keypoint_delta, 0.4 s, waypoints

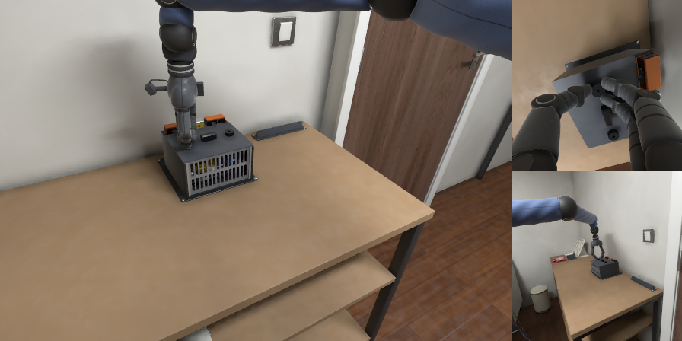R -164 443 790, -1 100 6, -15 -6 99, 14, tips 0 -19 176, 15 17 177, -15 18 178. Base. Camera 1388, 2 56 83, 100 -4 0

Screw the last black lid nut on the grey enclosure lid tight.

R500500502497499513504501485t500509497i500497499m500494498 B500500500
